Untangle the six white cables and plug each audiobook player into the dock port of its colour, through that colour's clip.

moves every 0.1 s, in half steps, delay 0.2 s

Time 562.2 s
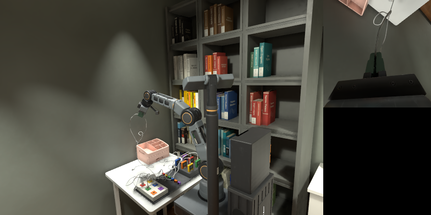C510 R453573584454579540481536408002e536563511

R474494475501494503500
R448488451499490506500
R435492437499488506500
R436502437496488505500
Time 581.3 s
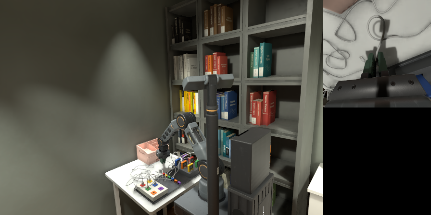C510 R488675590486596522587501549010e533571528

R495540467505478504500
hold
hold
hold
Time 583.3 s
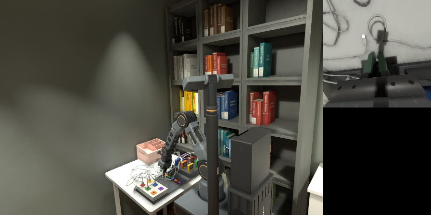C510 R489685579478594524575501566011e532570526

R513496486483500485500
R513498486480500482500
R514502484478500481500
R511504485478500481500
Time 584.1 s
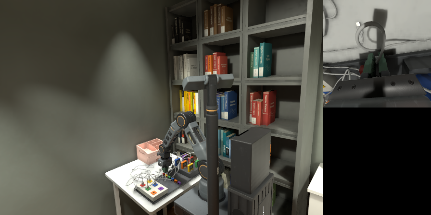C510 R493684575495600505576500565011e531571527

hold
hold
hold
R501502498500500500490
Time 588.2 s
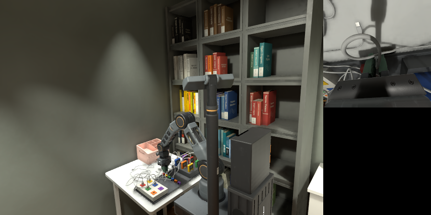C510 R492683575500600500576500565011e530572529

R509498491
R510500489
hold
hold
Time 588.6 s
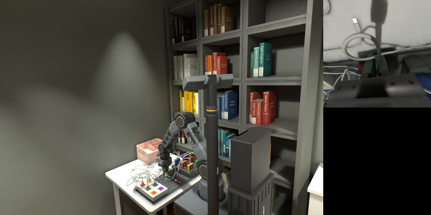C510 R494684574499600501576500565011e530572528

hold
R503500495498500499490
R502500496
R500496500
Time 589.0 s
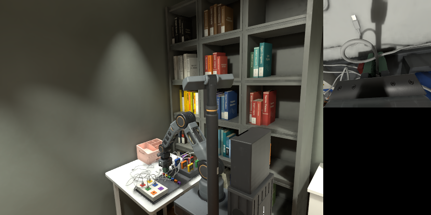C510 R494684573499600501576500565011e530572528

R496490505
R496478505
R496468505
R499464502
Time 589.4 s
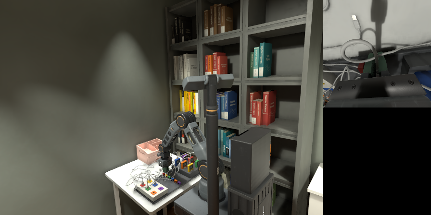C510 R494683573499600500576501565010e530572528

R499466502
R499478502
hold
hold
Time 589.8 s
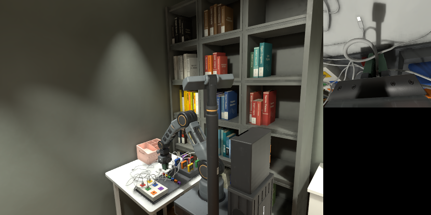C510 R494676574499600500576501565010e533569525

hold
R501462503
R499424506
R500400509502500501500
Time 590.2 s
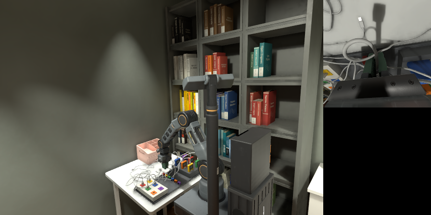C510 R493675574499600500576501565010e533569524

R505406509
R518414504502500501500
R534422498
R553430491502500501500
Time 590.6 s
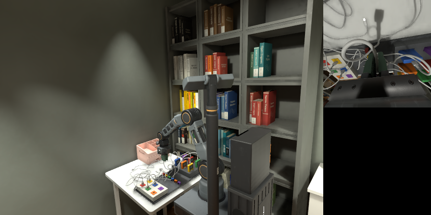C510 R494658575499600501576500565010e539564518

R565442488502500501500
R577460485502500501500
R584480486502500501500
R586504487502500501500
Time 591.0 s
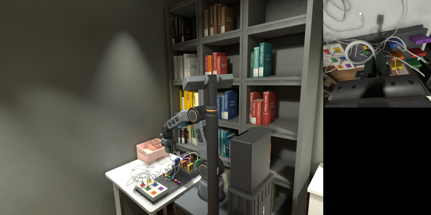C510 R504643574498600502576500566010e548559508

R585520489502500501500
R568540492502500501500
R549552494502500501500
R531550495
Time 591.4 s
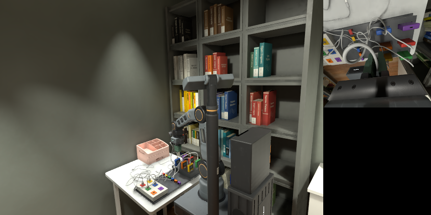C510 R521642572496600504575501566010e555557500

R521538497
R512522499
R504510500
R501504498
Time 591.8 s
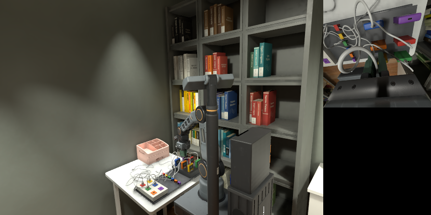C510 R529652571496600504575500566010e556557501

hold
hold
hold
R500508500494500508500
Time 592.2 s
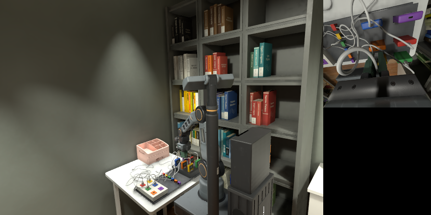C510 R530653570496600504575500566010e555557501

R500516500487498514500
R503520499484498519500
R503520499485498517500
R503518499490500511500
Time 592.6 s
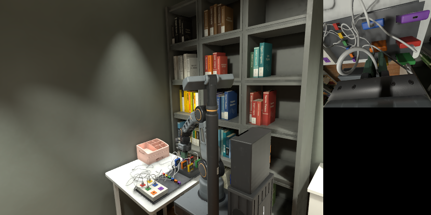C510 R530655570490599498575509566010e555558503

R500514500
R500508500
hold
R500500500
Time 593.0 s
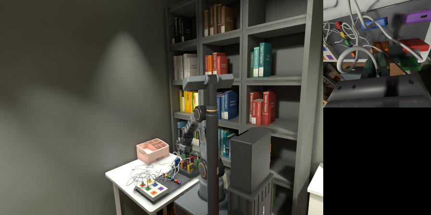C510 R530659570483598493574518565010e555558508

hold
hold
hold
R500506500
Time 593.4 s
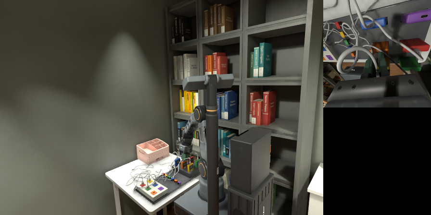C510 R530659570483598493574518565010e555559508

R500510500
R500510500
hold
hold
R501504498
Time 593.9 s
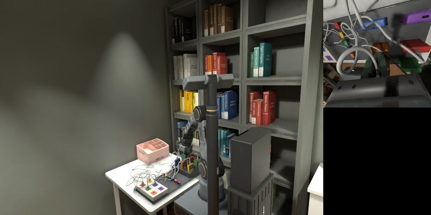C510 R530660570483598493574518565010e555559509

R503504497
R504504495
R505504494
hold
R504504495
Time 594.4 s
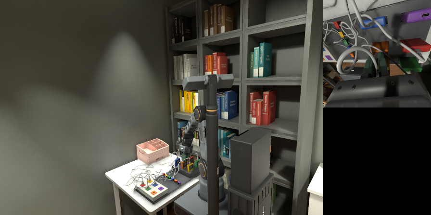C510 R530660570483598493574518565010e555559508

R504504495
R505504494
hold
hold
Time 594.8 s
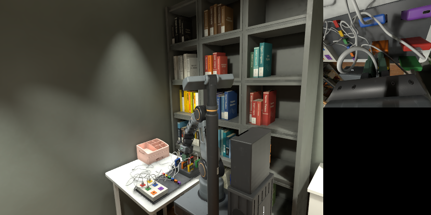C510 R531660569482598493573518566010e555558508

hold
R501502503
R503504508
R501504512
R501504512501500498500
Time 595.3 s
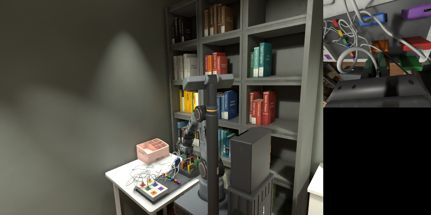C510 R531660569483598493573518565010e555558508

R501504507506500492500
R501504503513500486500
R500502500517500482500
R498502499515500483500
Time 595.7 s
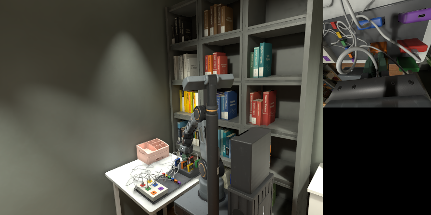C510 R531660571486599495574514566010e555559509

R498504499510500489500
R499504497504500495500
R499504497501500498500
R497506497
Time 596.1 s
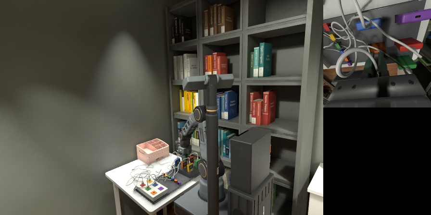C510 R531660571495600504575501567010e554558505

hold
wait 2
R498508499
R498514499
R501518498
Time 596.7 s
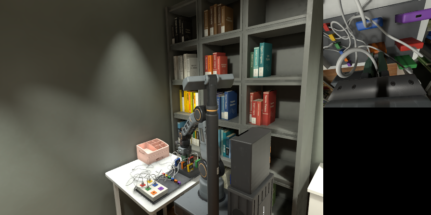C510 R531661570496600505575500567010e554558505

R501518498
hold
hold
R501508498
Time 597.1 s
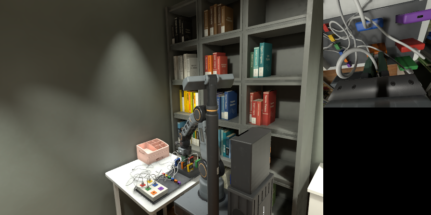C510 R530662570495600505575500567010e554558506

R501500498
R500492500
R498486499
hold
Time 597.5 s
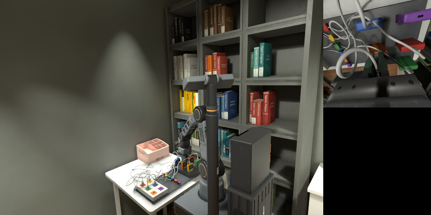C510 R530662570496600504575500567010e554558506

R500494500
hold
hold
hold
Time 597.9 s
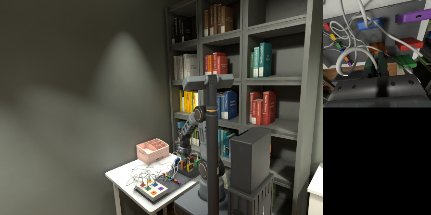C510 R530660570496600504574500567010e554558505

R500506500
R500512500
R500510500
hold
R500500500
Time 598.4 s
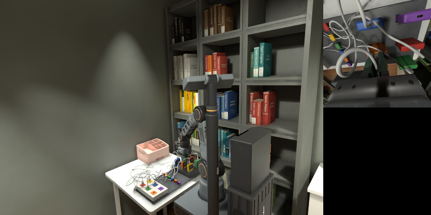C510 R530661570496600504574500567010e554558505

hold
hold
hold
R498500499500500500510
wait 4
